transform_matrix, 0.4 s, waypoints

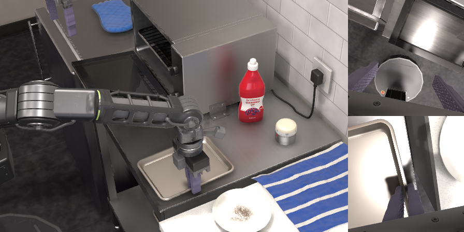R 495 -583 888, 5 0 -100, -14 -99 -1, 10. L 462 18 1123, 0 0 -100, 0 -100 0, 110. Camera -117 -1441 2030, 42 64 -65, 81 -59 -5
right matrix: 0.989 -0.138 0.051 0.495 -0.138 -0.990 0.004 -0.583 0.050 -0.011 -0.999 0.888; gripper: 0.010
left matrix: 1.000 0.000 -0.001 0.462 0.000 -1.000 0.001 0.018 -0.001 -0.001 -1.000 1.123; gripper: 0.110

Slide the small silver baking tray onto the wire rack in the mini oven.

right matrix: 0.833 -0.551 0.042 0.444 -0.551 -0.834 -0.027 -0.545 0.050 -0.001 -0.999 0.889; gripper: 0.000
left matrix: 1.000 0.000 0.000 0.462 0.000 -1.000 0.000 0.018 0.000 0.000 -1.000 1.123
